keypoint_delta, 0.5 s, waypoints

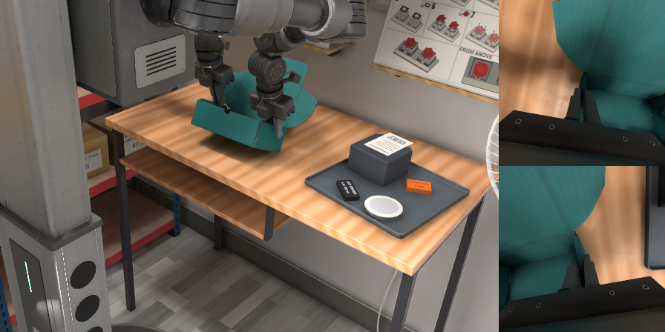R 105 710 1384, 18 96 20, 78 -1 -63, 9. L -54 686 1520, 17 96 22, 77 0 -63, 7. Base. Camera 1584, 2 51 86, 100 -5 0

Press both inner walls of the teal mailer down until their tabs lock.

R496502508505501494490501505 L497512506525502474474502516 B500500500
